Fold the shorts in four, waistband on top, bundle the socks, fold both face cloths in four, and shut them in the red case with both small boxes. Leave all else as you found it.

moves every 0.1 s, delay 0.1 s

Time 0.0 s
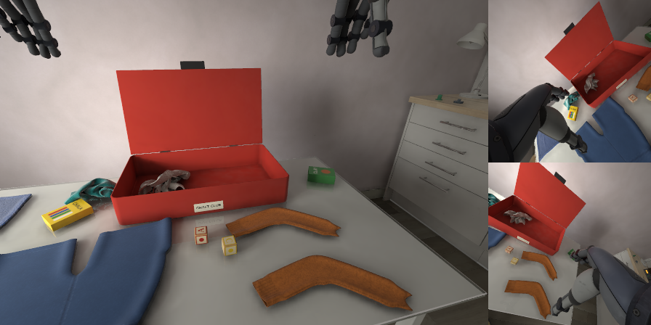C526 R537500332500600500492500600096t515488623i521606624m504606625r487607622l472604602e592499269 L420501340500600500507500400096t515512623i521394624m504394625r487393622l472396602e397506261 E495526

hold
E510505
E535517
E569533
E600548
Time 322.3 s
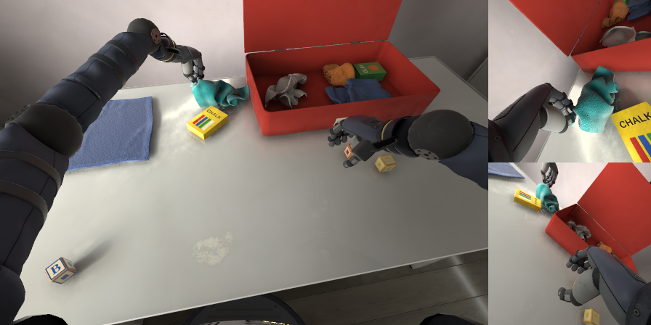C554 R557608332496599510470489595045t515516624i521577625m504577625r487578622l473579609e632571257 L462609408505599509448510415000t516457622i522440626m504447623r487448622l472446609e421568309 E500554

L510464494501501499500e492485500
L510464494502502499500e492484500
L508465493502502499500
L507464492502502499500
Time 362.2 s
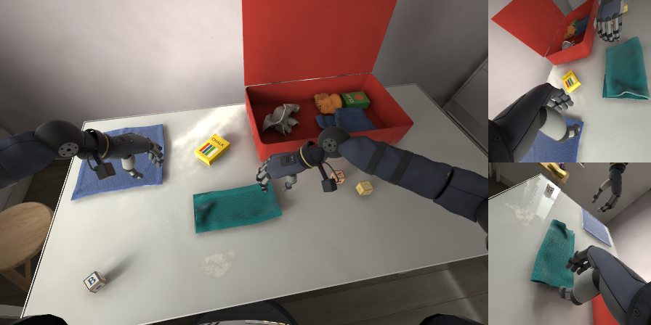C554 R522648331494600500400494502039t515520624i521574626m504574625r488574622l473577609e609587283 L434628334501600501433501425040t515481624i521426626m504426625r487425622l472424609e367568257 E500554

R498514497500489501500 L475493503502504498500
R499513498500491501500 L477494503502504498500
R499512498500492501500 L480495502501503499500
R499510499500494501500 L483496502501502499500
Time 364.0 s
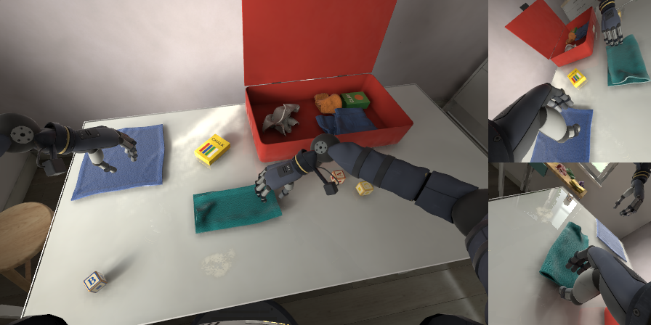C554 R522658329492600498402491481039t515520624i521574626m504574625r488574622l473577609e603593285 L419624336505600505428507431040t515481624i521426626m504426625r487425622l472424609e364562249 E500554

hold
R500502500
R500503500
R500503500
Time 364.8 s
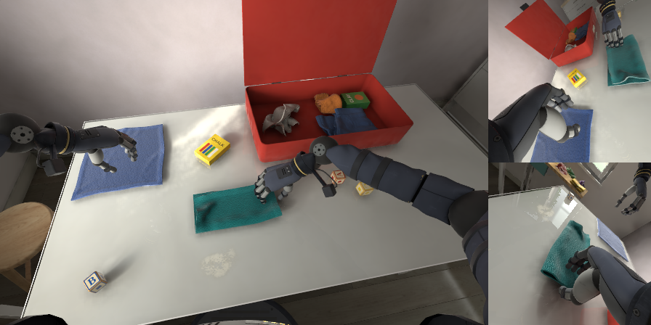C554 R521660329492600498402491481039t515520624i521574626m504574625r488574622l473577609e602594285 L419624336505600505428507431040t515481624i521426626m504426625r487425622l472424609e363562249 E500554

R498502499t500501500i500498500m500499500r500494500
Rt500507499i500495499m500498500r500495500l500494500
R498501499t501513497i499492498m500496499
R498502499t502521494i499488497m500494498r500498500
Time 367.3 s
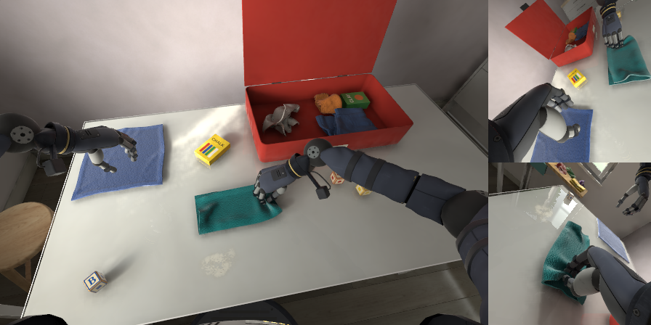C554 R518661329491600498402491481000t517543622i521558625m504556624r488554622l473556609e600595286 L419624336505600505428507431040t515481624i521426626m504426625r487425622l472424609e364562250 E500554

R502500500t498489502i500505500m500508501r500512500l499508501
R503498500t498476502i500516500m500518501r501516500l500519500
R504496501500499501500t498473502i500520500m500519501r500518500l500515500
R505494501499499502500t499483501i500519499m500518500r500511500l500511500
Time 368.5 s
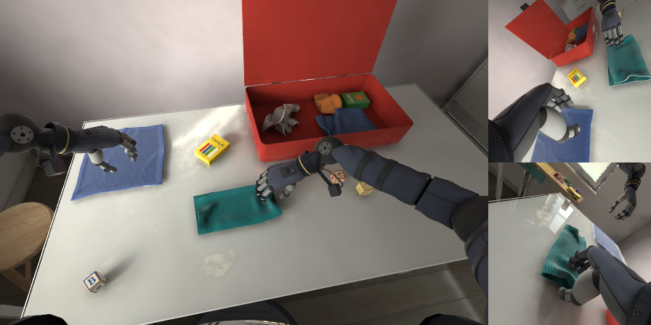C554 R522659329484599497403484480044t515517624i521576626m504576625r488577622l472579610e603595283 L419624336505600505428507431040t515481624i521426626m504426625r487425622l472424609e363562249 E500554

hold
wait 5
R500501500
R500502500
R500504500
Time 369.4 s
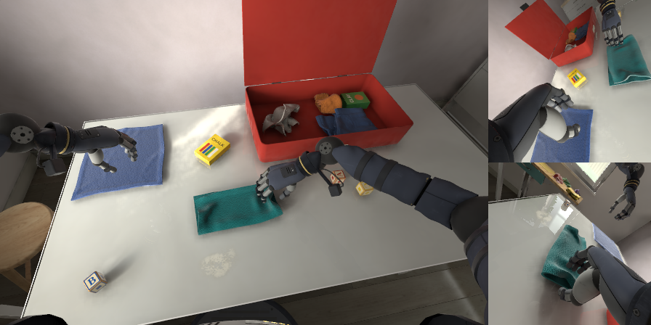C554 R522659329483599496403483480044t515517624i521576626m504576625r488577622l472579610e603595283 L419624336505600505428507431040t515481624i521426626m504426625r487425622l472424609e363562249 E500554

R500504500
R499504499
R499504499
R499504500
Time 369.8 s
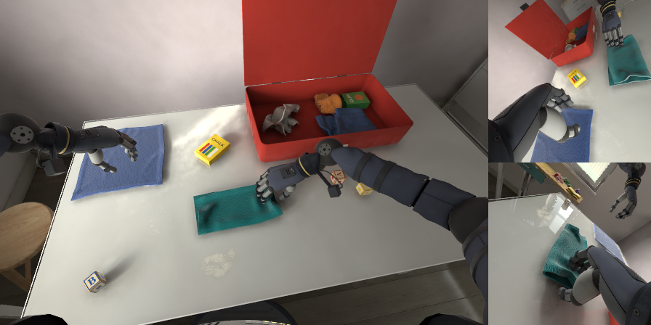C554 R522661329483599496403483480044t515517624i521576626m504576625r488577622l472579610e603596283 L419624336505600505428507431040t515481624i521426626m504426625r487425622l472424609e363562249 E500554

R499505500
hold
R500504499
Rt500501500i500498500r500494500l500494500
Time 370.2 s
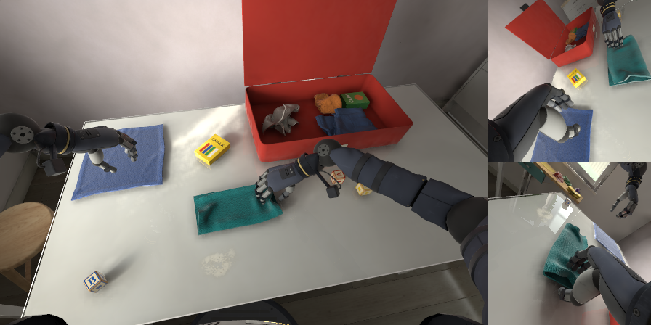C554 R521661329484599496403484480045t515517624i521576626m504576625r488577622l472579610e602596283 L419624336505600505428507431040t515481624i521426626m504426625r487425622l472424609e363562250 E500554

R501504500t500509499i500494499m500498500
R502504500t501515498i500491498m500496499r500495500
R502504500t501522496i500489498m500493499r500497500l500497500
R502502500t501514497r500497500l500496500
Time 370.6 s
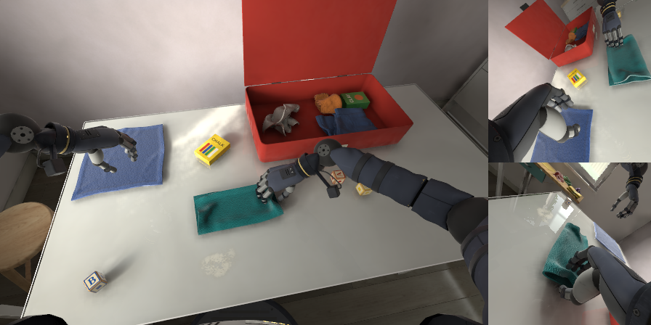C554 R522661329484599496403484480038t516521624i521572625m504575625r488572622l472574610e602596283 L419624336505600505428507431040t515481624i521426626m504426625r487425622l472424609e364562250 E500554

R502502500t501513496i500491498m500493499r500496500l500495500
R503503500t500509497i500491498m500493499r500495500l500495500
R503503500t500508498r500495500l500495500
R503504500i500493499m500496500r500496500
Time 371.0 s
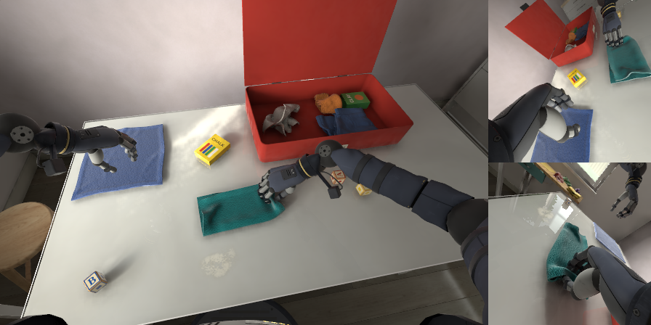C554 R523662329483599496403483480009t517540619i521562623m504566623r488566622l472568610e602597283 L419624336505600505428507431040t515481624i521426626m504426625r487425622l472424609e364562249 E500554

Rt500507498i500493499m500496500r500497500l500496499
R503505500i500492499m500496500r500497500
Rt501508497i500491498m500495499r500497500l500497500
R504505500t501509497r500497500l500498500
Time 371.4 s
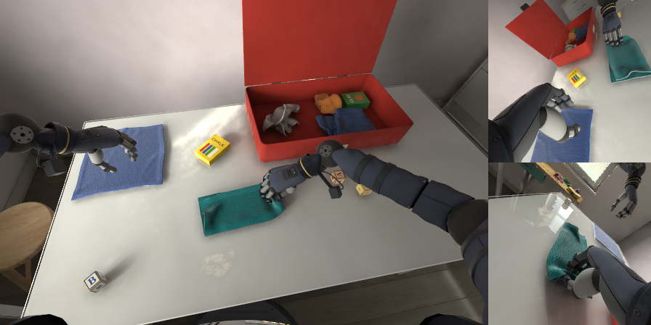C554 R523662330483598496404482480006t516541620i521561624m504563624r488562621l472564609e602597282 L419624336505600505428507431040t515481624i521426626m504426625r487425622l472424609e364562250 E500554

R504506500i499491498r500497500l500497500
R504506500t501510497m500496500
R504506500i499490497r500498500
R505507500t501511496i500489497m500495499r500498500l500498500
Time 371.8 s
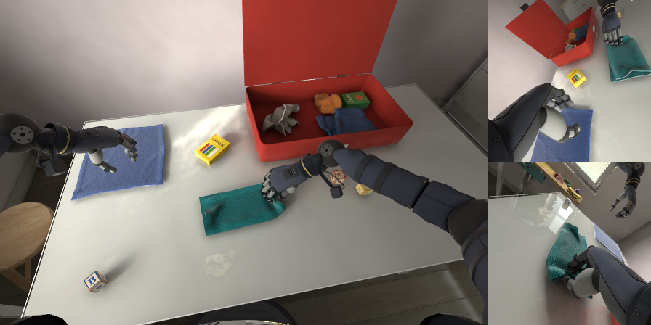C554 R524662330482598496404482480004t516541621i521560625m504561624r488558622l472560609e603597282 L419624336505600505428507431040t515481624i521426626m504426625r487425622l472424609e364562250 E500554

R505507500t501512496m500494499r500498500
Rr500498500l500498500
R504506499i500488496r500498500
Rt501513495i499487496m501494498r500498500l500498500
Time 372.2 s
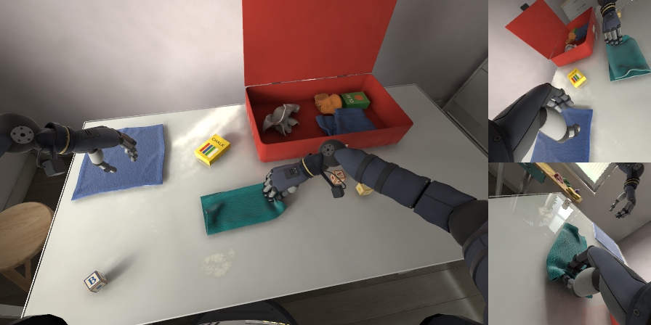C554 R525662330482598496404482480003t517542622i521560625m504560625r488557622l472558609e603597282 L419624336505600505428507431040t515481624i521426626m504426625r487425622l472424609e364562250 E500554

Rr500498500
hold
Rt501514494m500494498r500498500l500499500
Ri500487495
hold
Rm500494498
R501501500500500500500
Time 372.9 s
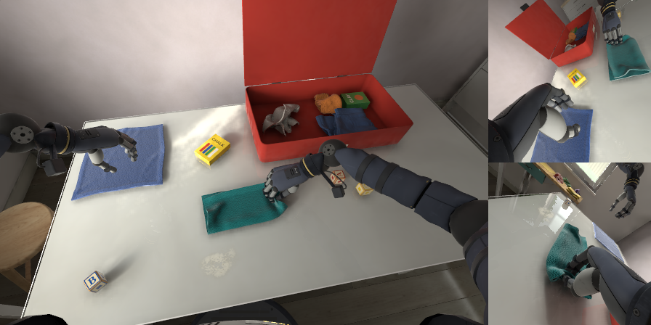C554 R525662330482598497404482480002t517542622i521559625m504559625r488554622l472556609e603596282 L419624336505600505428507431040t515481624i521426626m504426625r487425622l472424609e364562250 E500554

R501501499500500499500
R500499499500500498500
R499493498500500497500
R496488498500500497500l500499500
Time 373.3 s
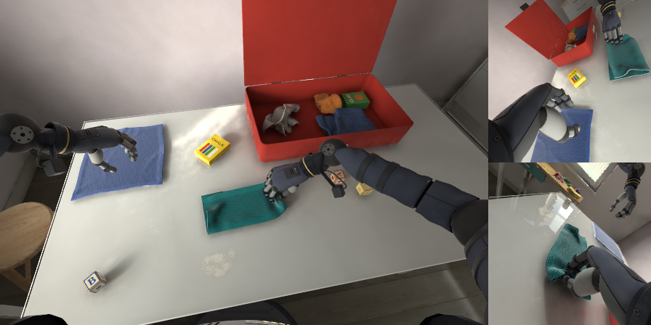C554 R525661330484599497403483480002t517542622i521559625m504559625r488553622l472556609e603596282 L419624336505600505428507431040t515481624i521426626m504426625r487425622l472424609e363562249 E500554

R494484498500500497500i499486495m501494498
R490483498501500496500
R486482497501500495500t501515494
R481482496502499493500r500499500
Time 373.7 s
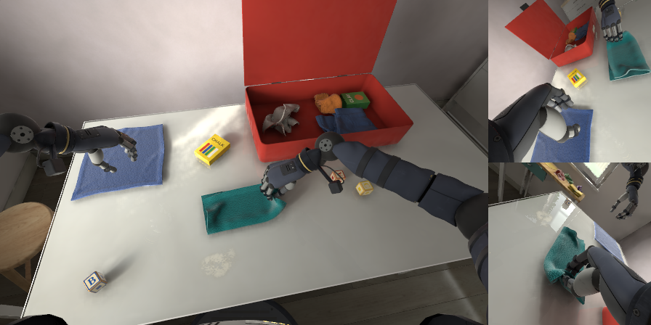C554 R522655329489599498403489480002t517541622i521559625m504558625r488553622l472555609e604593284 L419624336505600505428507431040t515481624i521426626m504426625r487425622l472424609e363562249 E500554

R478485494502499492500 L500500500
R476487494502500492500
R475490494502500491500m500494498
R477492494502499491500e482492518
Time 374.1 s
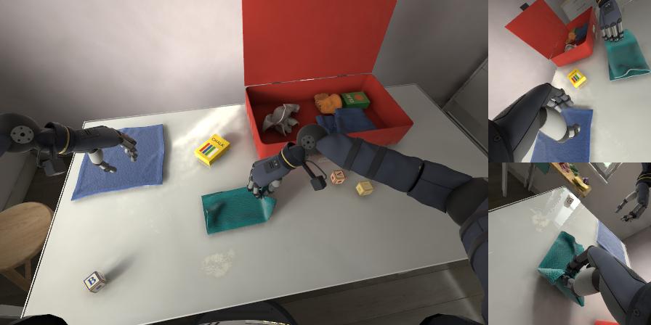C554 R513648327501600501402501480002t516541622i521559625m505558625r488552622l472555609e600590289 L419624336505600505428507431040t515481624i521426626m504426625r487425622l472424609e364562249 E500554

R480494495501499492500t501516493l500499500e482492517
R483495495501500494500i500486495
R485497496501500495500
R488498497501499496500t501517493r500499500
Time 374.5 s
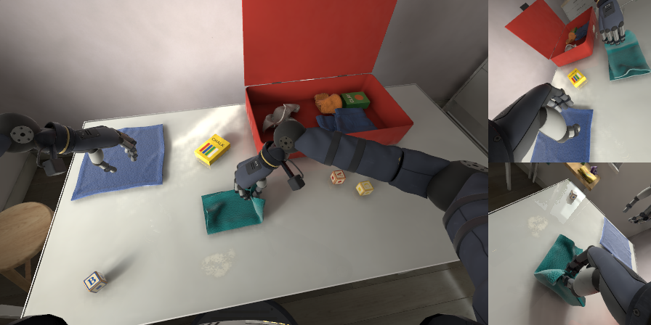C554 R506646325511599502403511479002t517541622i521558625m504557625r488552622l472554609e593587296 L419624336505600505428507431040t515481624i521426626m504426625r487425622l472424609e364562249 E500554

R492499498501499497500
R495500498
R498500499500500499500
hold
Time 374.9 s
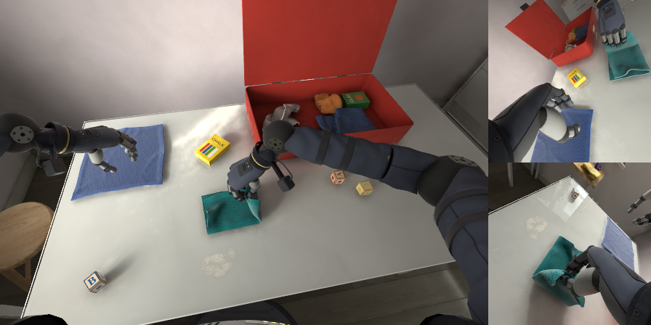C554 R502646324515599504404516478002t517541623i522558625m504557625r488552622l472554609e589587299 L419624336505600505428507431040t515481624i521426626m504426625r487425622l472424609e364562249 E500554

hold
hold
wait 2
R497499499500500499500
R494498499501500498500
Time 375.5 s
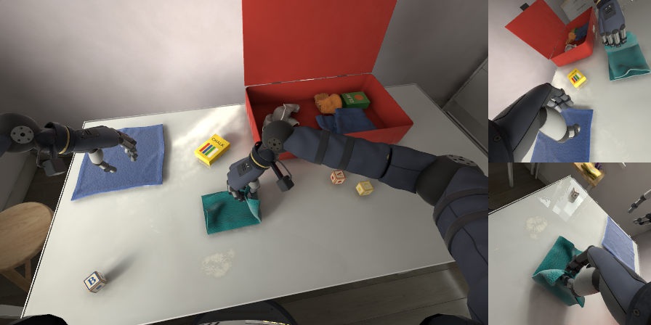C554 R502646324516599504404516478002t517541623i522558625m504557625r488551622l472554609e588587299 L419624336505600505428507431040t515481624i521426626m504426625r487425622l472424609e364562249 E500554

R491497498501500497500
R488497497501500496500
R485498496501500495500
R482498495501500494500m500494498
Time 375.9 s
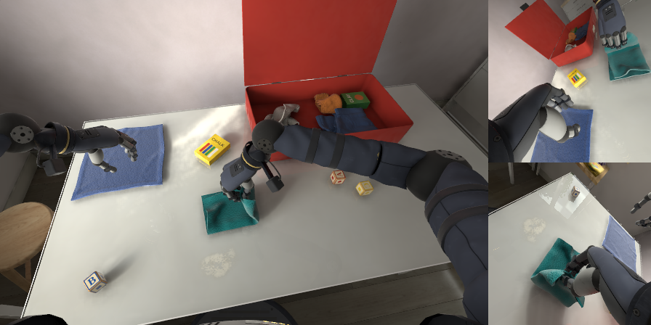C554 R498645323521598505405522479002t517540623i522558625m504557625r488551622l472554609e584586301 L419624336505600505428507431040t515481624i521426626m504426625r487425622l472424609e364562249 E500554

R479498495502499493500
R477500495502499492500
R476504494502500492500i498486495l500499500
R475507493502500492500t501518492
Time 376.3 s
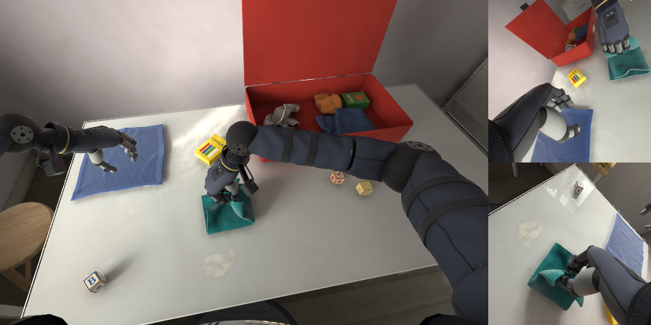C554 R489644321531595507408532479002t517540623i522557625m504556625r488551622l472554609e573585305 L419624336505600505428507431040t515481624i521426626m504426625r487425622l472424609e364562249 E500554

R478511494502499492500r500499500
R482513495502499492500t501519492
R487515496502500494500
R490515497501500497500
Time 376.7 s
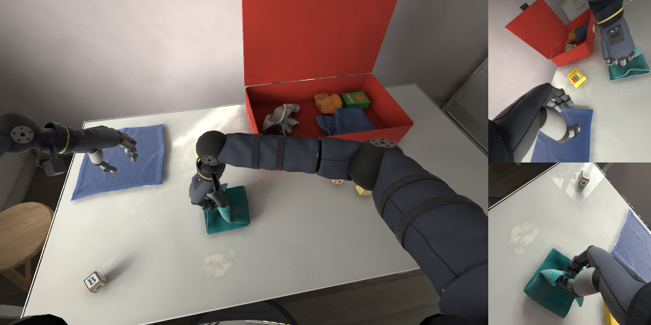C554 R481649319542590510412543479002t516540623i520557625m504556625r488551622l472553609e559585307 L419624336505600505428507431040t515481624i521426626m504426625r487425622l472424609e364562249 E500554

R494515498500500498500i500486495
R496513499
R498511499501500499500
R498508499t501520492m500494498l500499500
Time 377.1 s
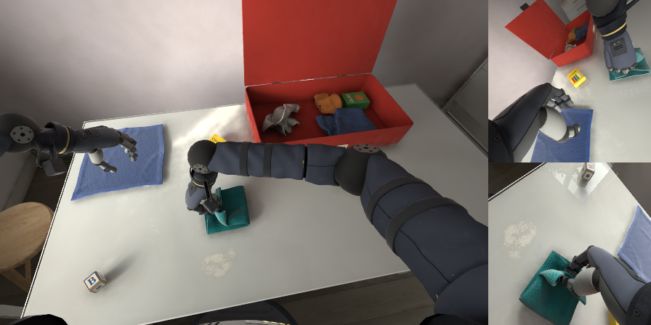C554 R478655318545589510414546479002t516539623i521557626m504556625r488551622l472553609e553588306 L419624336505600505428507431040t515481624i521426626m504426625r487425622l472424609e364562249 E500554

R499504500
Rr500499500
Rm501494497
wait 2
R500500499t501518493i499488496m500496498r500501500l500501500
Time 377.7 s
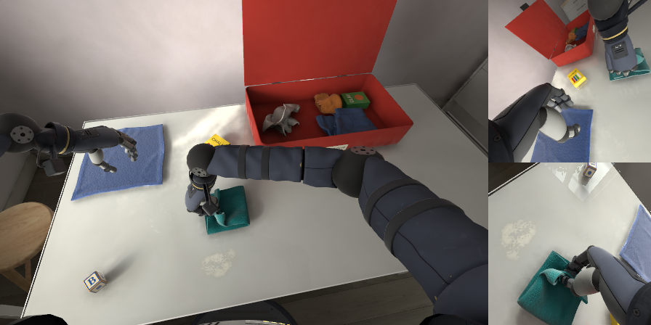C554 R478657318545588511414547480002t517539623i521557626m504555625r488550622l472552609e552589305 L419624336505600505428507431040t515481624i521426626m504426625r487425622l472424609e364562249 E500554

R499500497t500506497i500496498m500502499r499508500l499507501
R499500497t499493500i500506499m500509500r500509499l500513501
R499500497t498488501i500509499m500510500r500514500l500513500
Rt498487502i500510500m500509501r500509500
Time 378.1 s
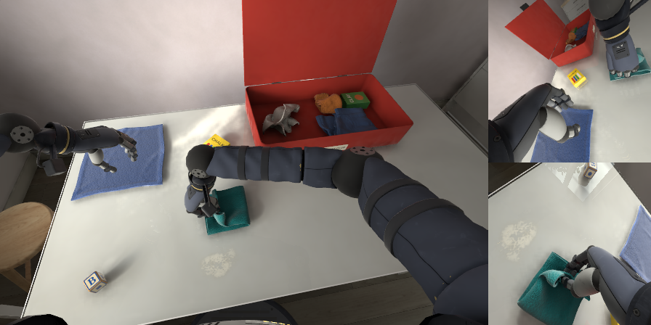C554 R478657317545588511414547480005t516538623i521558625m504559625r487556622l472559610e552589305 L419624336505600505428507431040t515481624i521426626m504426625r487425622l472424609e364562249 E500554

Rt499492501i500506500m500504500r500507500l500505499
Rt500498500i500501500m500501500
Rr500502500
hold
hold
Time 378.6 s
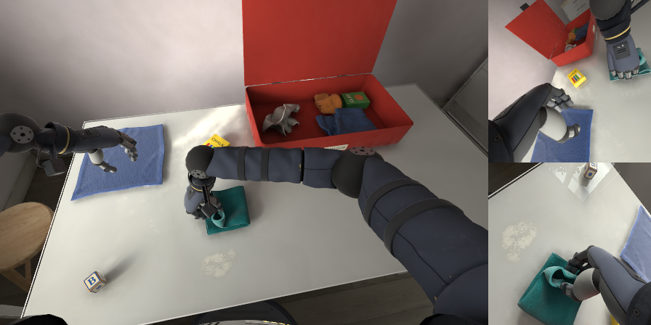C554 R477657317545588511414547480024t515527624i521566625m504567625r487567621l472568609e552589305 L419624336505600505428507431040t515481624i521426626m504426625r487425622l472424609e364562249 E500554

hold
R497499499t500499500i500501500m500501500r500501500l500501500e496496502
R493499498
R490498497
R487498496t500497500i500503500m500503500r500503500l500504500
R485495496499501501500r500503500
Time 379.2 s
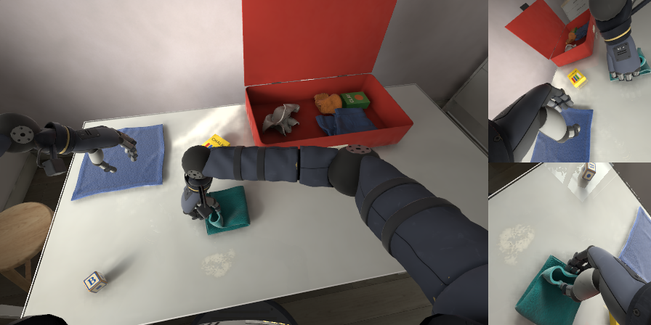C554 R475656316545588511414547480026t515526624i521567625m504568625r487568621l472569609e550588305 L419624336505600505428507431040t515481624i521426626m504426625r487425622l472424609e364562249 E500554

R485493496499502503500
R486489495499504506500
R488486495499506508500t500496500i500504500m500504500r500504500l500504500
R493486496499507508500t500493500i500507500m500506500r500506500l500506500
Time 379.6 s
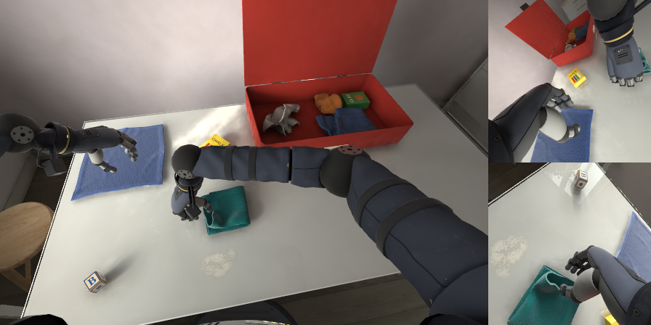C554 R469653314542590508411543482031t515524624i521570625m504570625r487570621l472573609e547588305 L419624336505600505428507431040t515481624i521426626m504426625r487425622l472424609e364562249 E500554

R499488497499508507500
R502489498500509506500r500503500
R502489498500509505500
R501489498500509505500
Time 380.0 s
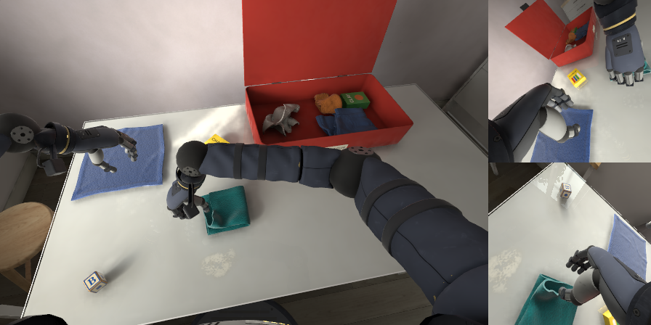C554 R467648313533594503406533492044t514517624i521576625m504576625r487576622l472579609e552589305 L419624336505600505428507431040t515481624i521426626m504426625r487425622l472424609e364562249 E500554

R502490498500509505500
R502490498500509505500
R503491499500509505500
R503492499500509506500
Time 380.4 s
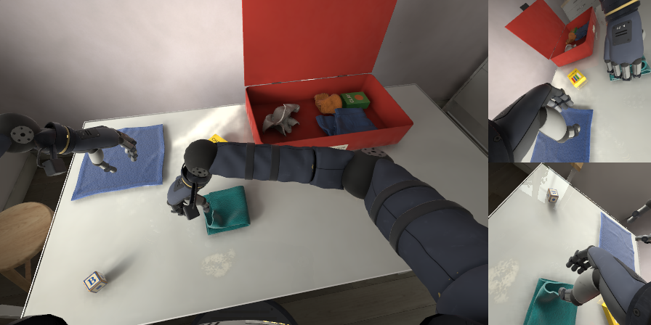C554 R467644312526597500403526505044t514517624i521577625m504576625r487577622l472579609e557590305 L419624336505600505428507431040t515481624i521426626m504426625r487425622l472424609e364562249 E500554

R503493499501509506500
R503494498501509505500
R503496498500509505500
R503498498500509505500
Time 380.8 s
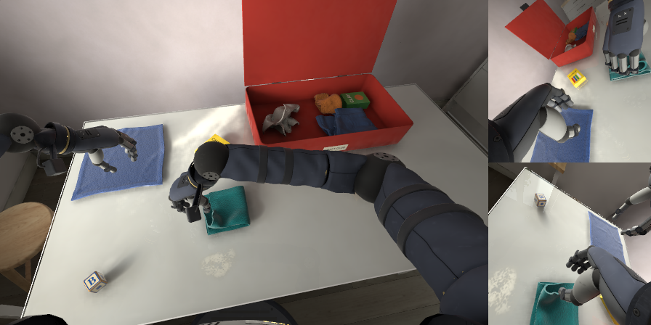C554 R468641311517598498403517518044t514517624i521577625m504576625r487577622l472579609e562592303 L419624336505600505428507431040t515481624i521426626m504426625r487425622l472424609e364562249 E500554

R503498498501509504500
R503498498502509503500
R504499498502510503500
R505499497502510503500e508504496
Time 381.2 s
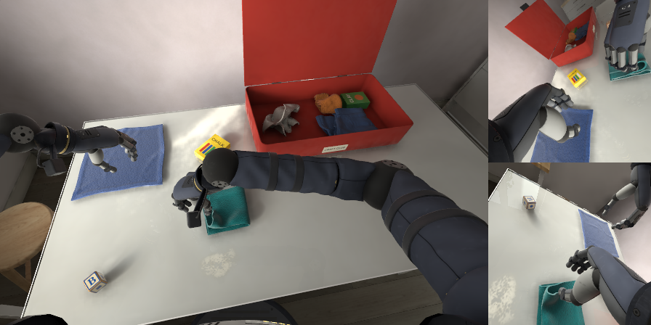C554 R469640310511599497406511531044t514517624i521577625m504576625r487577622l472579609e567594301 L419624336505600505428507431040t515481624i521426626m504426625r487425622l472424609e364562249 E500554

R506499497502510503500
R506499498502510503500
R506499498502510503500
R507499498502509503500
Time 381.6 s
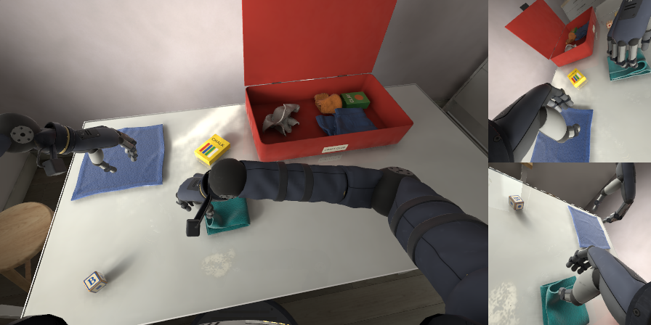C554 R471639309506600499411506545044t514517624i521577625m504576625r487577622l472579609e570597299 L419624336505600505428507431040t515481624i521426626m504426625r487425622l472424609e364562249 E500554

R507499497502509503500
R507500497502510503500
R508500498502510503500
R508500498502510503500
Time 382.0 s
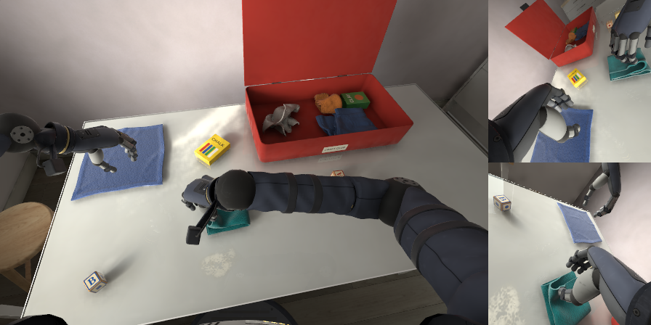C554 R473639309501600501418500558044t514517624i521577625m504576625r487577622l472579609e574601295 L419624336505600505428507431040t515481624i521426626m504426625r487425622l472424609e364562249 E500554

R509499498502509503500
R508500497502508503500
R507500498502508502500
R506500498501507502500
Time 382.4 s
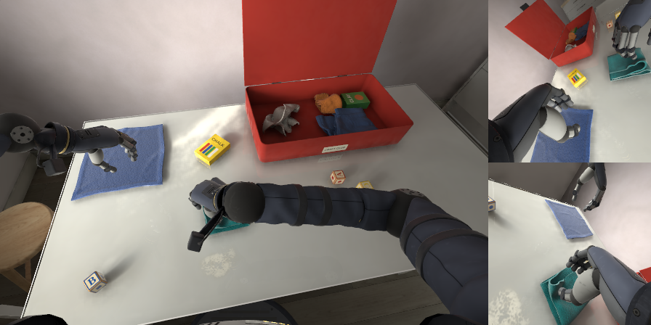C554 R477639308496600504427494568044t514517624i521577625m504576625r487577622l472579609e577604291 L419624336505600505428507431040t515481624i521426626m504426625r487425622l472424609e364562249 E500554

R505500499501505501500
R504500499501504501500
R503500499
R502500500500501500500
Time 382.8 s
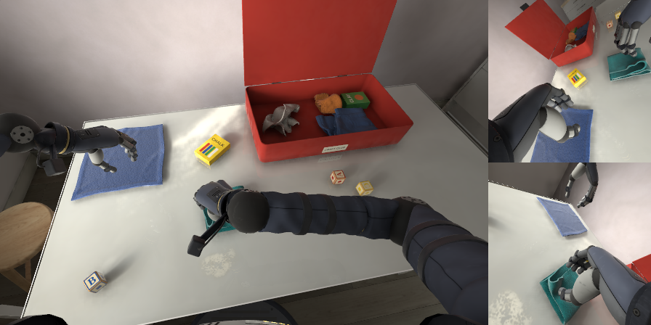C554 R479639307495600506433492574044t514517624i521577625m504576625r487577622l472579609e578606288 L419624336505600505428507431040t515481624i521426626m504426625r487425622l472424609e364562249 E500554

R500500500
hold
hold
R501500500500501500500t501502500i500498500m500498500r500498500l500498500
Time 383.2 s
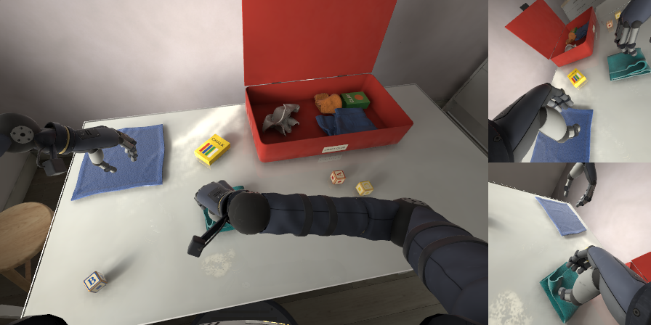C554 R479639307495600506434492575044t514517624i521577625m504576625r487577622l472579609e578607288 L419624336505600505428507431040t515481624i521426626m504426625r487425622l472424609e364562249 E500554

R502500499501502501500t501506500m500499500
R503500499501503501500t500502500m500499500
R503501499501504501500t500505499i500498500m500498500
R504502500502505501500t500498500i500499500m500499500
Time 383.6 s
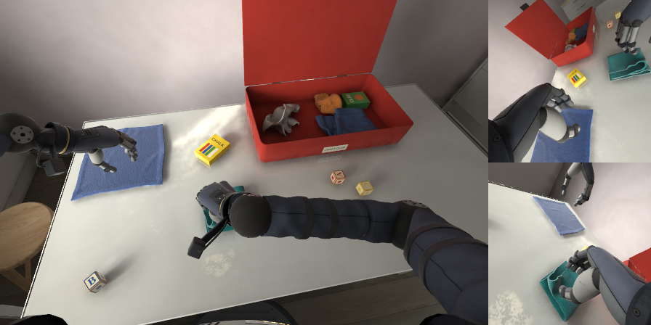C554 R480639307494600507436490576039t515521624i521575625m504575625r487575622l472577609e579607287 L419624336505600505428507431040t515481624i521426626m504426625r487425622l472424609e364562249 E500554

R505503499503506501500t500498500
R505505499503508502500
R505507499503509502500e501507492
R505508499503509502500
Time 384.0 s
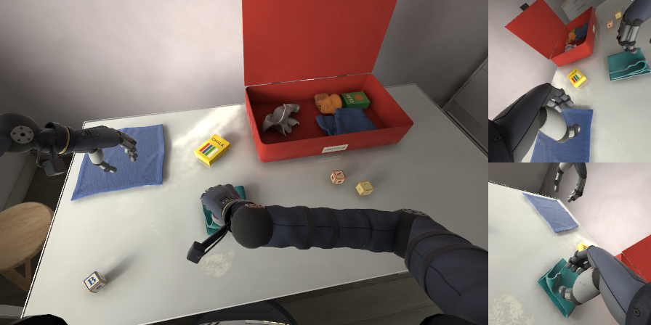C554 R482641307492599512445486582039t515520624i521574625m504574625r487575622l472577609e579610284 L419624336505600505428507431040t515481624i521426626m504426625r487425622l472424609e364562249 E500554

R505510499503508501500
R505511499503509501500
R505512499503509502500
R504513499503509502500
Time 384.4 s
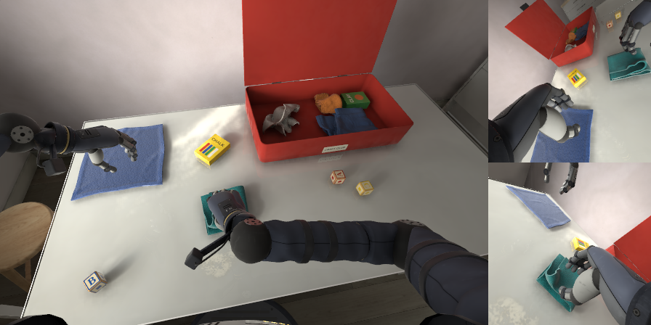C554 R484645307492598517457481588039t515519624i521574625m504574625r487575622l472577609e579613280 L419624336505600505428507431040t515481624i521426626m504426625r487425622l472424609e364562249 E500554

R504514500503508502500
R503515500503508501500
R503516501502507500500
R502516501502506501500
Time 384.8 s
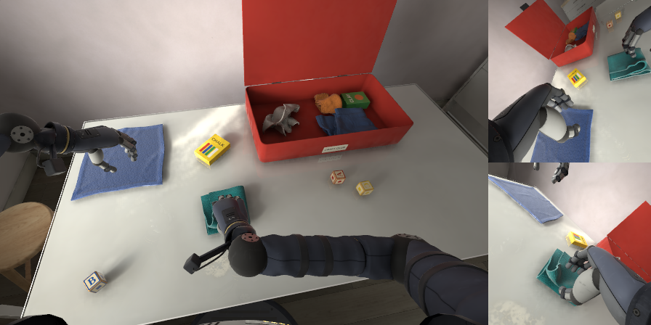C554 R485651307492597522468476592040t515519624i521574625m504574625r487575622l472577609e579618274 L419624336505600505428507431040t515481624i521426626m504426625r487425622l472424609e363562249 E500554

R502515501502505501500e498503494
R501512500
R501508500501502500500
R501505500
